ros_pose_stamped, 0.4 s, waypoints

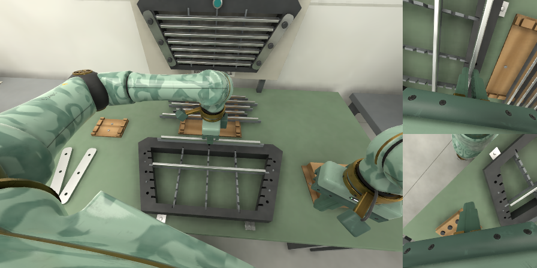R 322 -179 152, -1 1 -100, 15 99 1, 0. L 433 130 93, 1 0 -100, 94 33 1, 8. Base. Head 23 53. Camera 125 30 544, 56 24 -80, 40 -92 0
right_pose: {position: {x: 0.3224, y: -0.1790, z: 0.1517}, orientation: {x: -0.078, y: -0.997, z: -0.003, w: 0.004}}
right_gripper: {position: 0.0000}
left_pose: {position: {x: 0.4329, y: 0.1303, z: 0.0934}, orientation: {x: 0.579, y: 0.815, z: 0.004, w: 0.006}}
left_gripper: {position: 0.0080}
base: {forward: 0.0000, left: 0.0000, turn_left: 0.000}
head: {pan: 0.408, tilt: 0.920}

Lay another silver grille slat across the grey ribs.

right_pose: {position: {x: 0.3223, y: -0.1785, z: 0.1516}, orientation: {x: -0.080, y: -0.997, z: 0.004, w: 0.002}}
left_pose: {position: {x: 0.3371, y: 0.0998, z: 0.0934}, orientation: {x: 0.579, y: 0.815, z: -0.003, w: 0.001}}
left_gripper: {position: 0.0000}
head: {pan: 0.407, tilt: 0.919}
